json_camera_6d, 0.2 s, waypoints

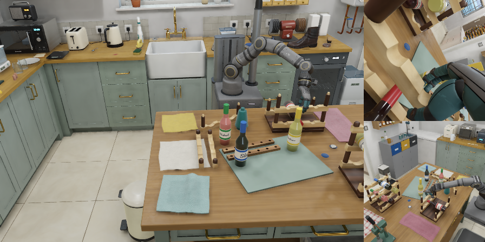R 627 -66 1566, -22 84 50, -1 51 -86, 40, tips 12 13 104, 20 66 105, 6 65 105. Base. Camera 908, -4 -86 -51
{"arm": {"position": [0.627, -0.066, 1.566], "rotation": [0.976, 0.192, 0.104, -0.007, 0.506, -0.862], "gripper": 0.040, "thumb": [0.012, 0.013, 0.104], "index": [0.020, 0.066, 0.105], "middle": [0.006, 0.065, 0.105]}, "base": [0.000, 0.000, 0.000]}

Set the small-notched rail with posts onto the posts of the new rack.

{"arm": {"position": [0.620, -0.102, 1.544], "rotation": [0.978, 0.183, 0.098, -0.008, 0.504, -0.864], "gripper": 0.030, "thumb": [0.012, 0.019, 0.104], "index": [0.020, 0.061, 0.105], "middle": [0.006, 0.061, 0.105]}, "base": [0.000, 0.000, 0.000]}
